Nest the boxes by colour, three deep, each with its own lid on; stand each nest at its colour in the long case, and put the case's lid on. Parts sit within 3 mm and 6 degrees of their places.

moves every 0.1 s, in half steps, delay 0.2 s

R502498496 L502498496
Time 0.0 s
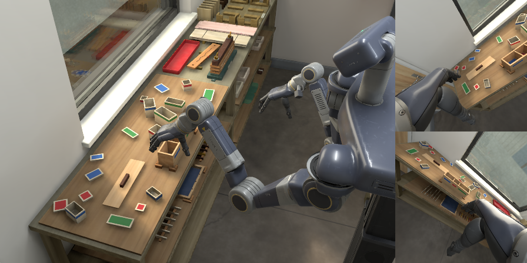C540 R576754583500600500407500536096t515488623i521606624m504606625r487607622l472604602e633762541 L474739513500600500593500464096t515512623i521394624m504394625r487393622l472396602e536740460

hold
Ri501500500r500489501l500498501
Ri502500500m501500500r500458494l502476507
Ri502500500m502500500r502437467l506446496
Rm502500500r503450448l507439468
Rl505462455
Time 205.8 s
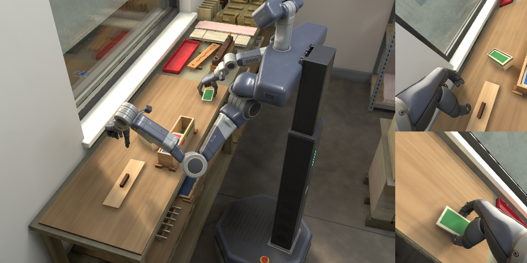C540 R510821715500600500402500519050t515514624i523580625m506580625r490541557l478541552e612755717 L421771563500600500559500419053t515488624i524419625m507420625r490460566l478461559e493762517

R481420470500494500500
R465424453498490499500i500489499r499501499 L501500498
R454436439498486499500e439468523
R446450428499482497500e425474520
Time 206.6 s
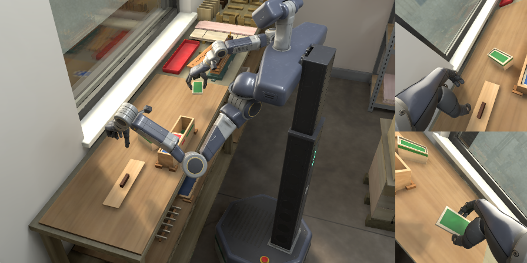C540 R494796694502600500400502502050t515514624i524580625m507580625r490542556l478542551e594742724 L420771563500600500559500419053t515488624i524419625m507420625r490460566l478461559e493762517

R439498416500474500500e405496484
R438500418500476500500
R438498418498476499500t503522496m499489498r500501500
R440498419498474499500
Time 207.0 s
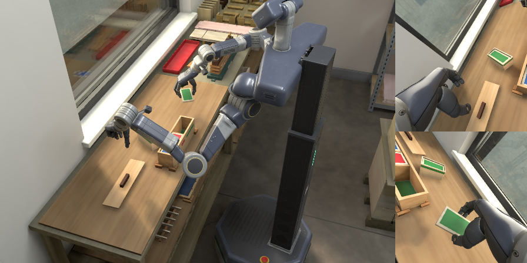C540 R480795675504600500402503482050t515514624i524580625m507580625r490542556l478542551e574741723 L420771563500600500559500419053t515488624i524419625m507420625r490460566l478461559e493762517

R441498417500474500500e412492456
R441498417500476500500
R440500419498476499500
R440502419499476497500
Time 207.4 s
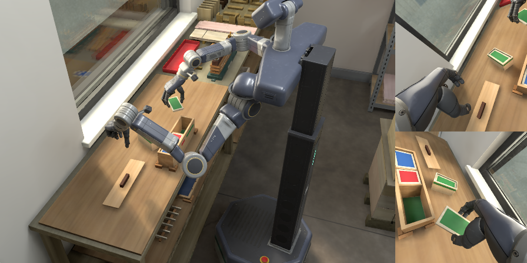C540 R466794657505600500407505463050t516514624i524580625m506580625r490543556l478542551e553740714 L420771563500600500559500419053t515488624i524419625m507420625r490460566l478461559e493762517

R438500418501476498500e424494424
R438502418500476500500e429496415
R442506419500476500500e437500408
R446512424500478500500
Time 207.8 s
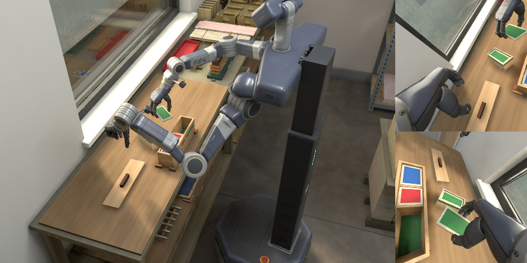C540 R450795636508600501417507444050t516514624i524580625m506580625r490543556l478542551e532740694 L420771562500600500559500419053t515488624i524419625m507420625r490460566l478461559e493762517

R451514433500482500500
R465522453500488500500
R480524472499494502500
R494520490
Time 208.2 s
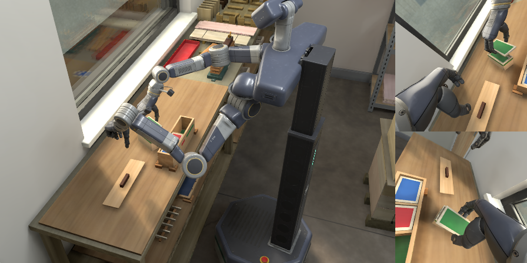C540 R440798622509600502426508434050t516514624i524580625m506580625r490543556l478542551e523740677 L420771562500600500559500419053t515488624i524419625m507420625r490460566l478461559e493762517

R502512501t500522496i498488499
R504504502
R504500502
hold
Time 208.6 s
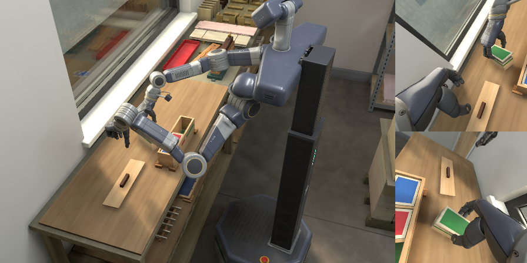C540 R438802619508600502427508433050t516514624i524580626m506580625r490543556l478542551e521742670 L420771563500600500559500419053t515488624i524419625m507420625r490460566l478461559e493762517

hold
hold
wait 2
R503502499500498500500
R504504497
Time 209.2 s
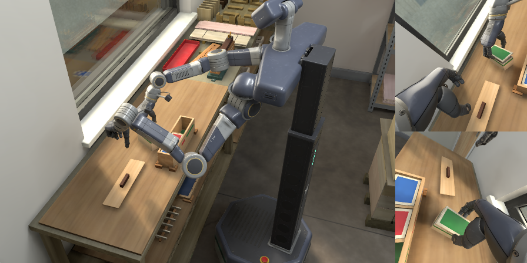C540 R438802619508600502426507433050t515514624i523580626m506580625r490543556l478542551e521742670 L420771562500600500559500419053t515488624i524419625m507420625r490460566l478461559e493762517

R504506497
R503506499
R500504500
R497502501
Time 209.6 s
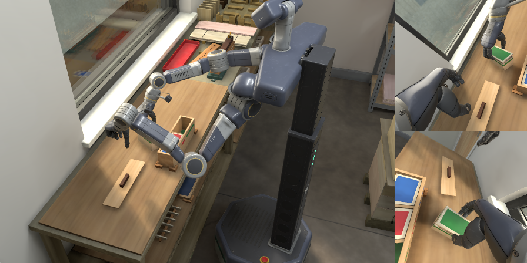C540 R437804619508600502427508432050t515514624i523580626m506580625r490543556l478542551e521743669 L420771562500600500559500419053t515488624i524419625m507420625r490460566l478461559e493762517

R501504503497500505500
R505506503497500510500
R507512504497500510500
R508516502497500510500
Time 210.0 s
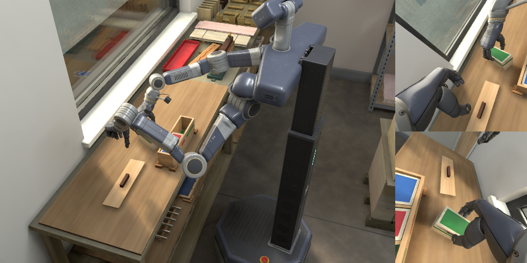C540 R437805619507600502427506432050t515514624i523580626m506580625r490543556l478542551e521744668 L420771562500600500559500419053t515488624i524419625m507420625r490460566l478461559e493762517

R508514502
hold
hold
hold
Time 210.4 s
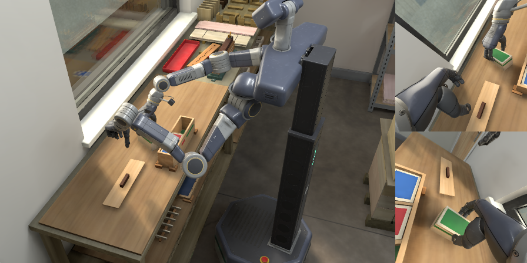C540 R437806619500600499427499432050t515514624i523580626m506580625r490543556l478542551e524747673 L420771562500600500559500419053t515488624i524419625m507420625r490460566l478461559e493762517

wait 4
R506482501e497484505
R506450501500502500500
R510418503499506502500
R522406505500510500500
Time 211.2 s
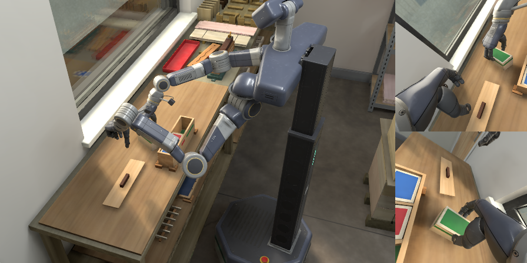C540 R437805619501600500427500432050t515514624i523580626m506580625r490543556l478542551e523745674 L420771562500600500559500419053t515488624i524419625m507420625r490460566l478461559e493762517

R538408508503520499500e510446547
R551422510503530499500e514444552
R553446511501534498500e516454544
R550468512499536497500
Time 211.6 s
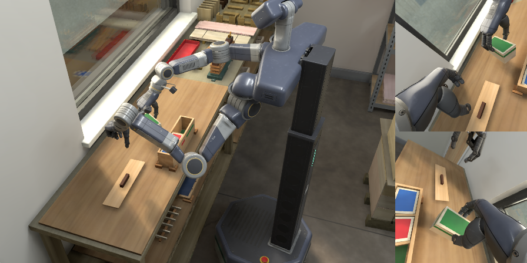C540 R441787620500600500421500439050t515514624i523580626m506580625r490543556l478542551e525736683 L420771562500600500559500419053t515488624i524419625m507420625r490460566l478461559e493762517

R546480510500538496500
R546488510500538496500
R547494508499538497500
R547498508501538498500
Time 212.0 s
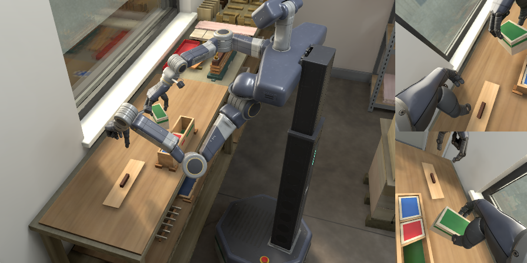C540 R452779622501600501407502463050t515514624i523580626m506580625r490543556l478542551e528727691 L420771562500600500559500419053t515488624i524419625m507420625r490460566l478461559e493762517

R546498510502538496500e501482503
R546498510500538496500e501484503
R546500510499538497500e500488500
R546504510499538497500
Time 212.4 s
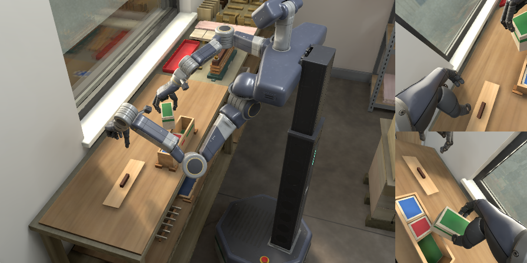C540 R462778624503600501400503491050t515514624i523580626m506580625r490543556l478542551e530724694 L420771562500600500559500419053t515488624i524419625m507420625r490460566l478461559e493762517

R544506511499536497500
R540506509501532498500
R533510505501524498500
R525514504501516498500
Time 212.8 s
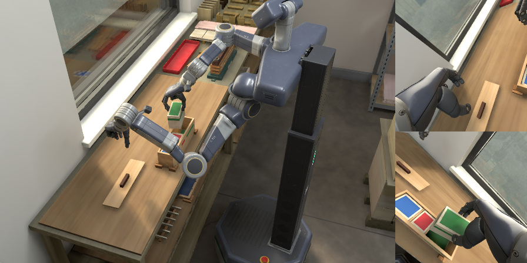C540 R472779627505600499402505520050t515514624i523580626m506580625r490543556l478542551e530722694 L420771562500600500559500419053t515488624i524419625m507420625r490460566l478461559e493762517

R514512503499508497500
R505510503
hold
R502502501
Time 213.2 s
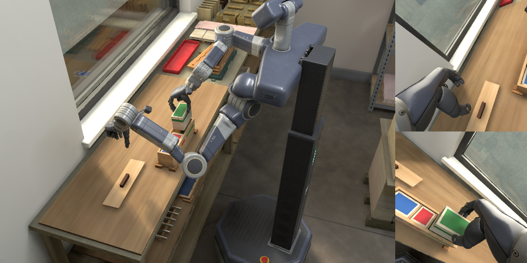C540 R477782627506600498406506533050t515514624i523580626m506580625r490543556l478542551e529724693 L420771562500600500559500419053t515488624i524419625m507420625r490460566l478461559e493762517

hold
hold
hold
R504500502499502502500
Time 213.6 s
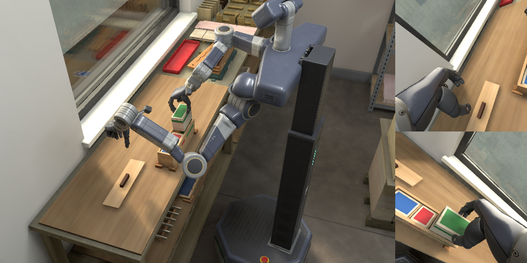C540 R477783628506600498406507533050t515514624i523580626m506580625r490543556l478542551e529725693 L420771562500600500559500419053t515488624i524419625m507420625r490460566l478461559e493762517

R504502502
R504506502499502502500
R504506502
R504506502
R504502504
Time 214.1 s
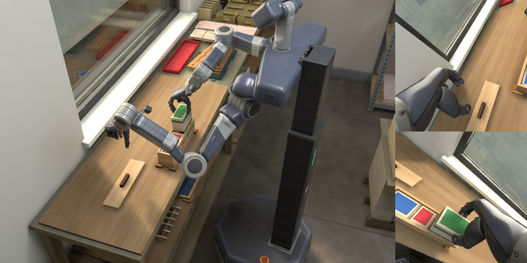C540 R477784628505600497406506534050t515514624i523580626m506580625r490543556l478542551e529725693 L420771562500600500559500419053t515488624i524419625m507420625r490460566l478461559e493762517

R504500506499500502500
R503500504
R502502501501500503500e500498500
R505504498504500506500e497498496
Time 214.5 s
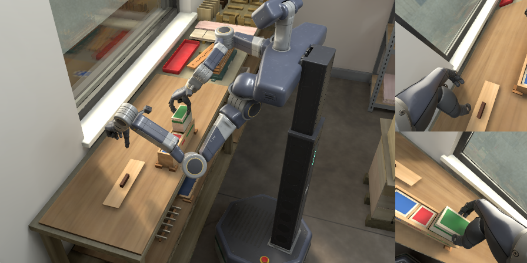C540 R477785628505600497406506534050t515514624i523580626m506580625r490543556l478542551e530726694 L420771562500600500559500419053t515488624i524419625m507420625r490460566l478461559e493762517

R511506496503500508500e496498494
R508508497503500508500
R505508498
R505508498
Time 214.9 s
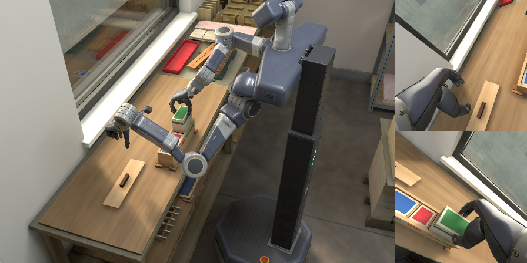C540 R478786628501600499406502534050t514514624i523580626m506580625r490543556l478542551e529726694 L420771562500600500559500419053t515488624i524419625m507420625r490460566l478461559e493762517

R504504500
hold
R504498502499500502500
hold
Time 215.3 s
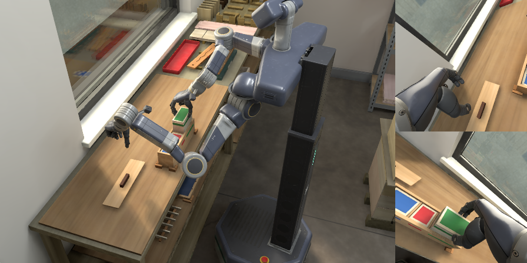C540 R478788628499600499406500534050t514514624i523580626m506580625r490543556l478542551e529727693 L420771562500600500559500419053t515488624i524419625m507420625r490460566l478461559e493762517

hold
R503514499
R501532498
R503542499
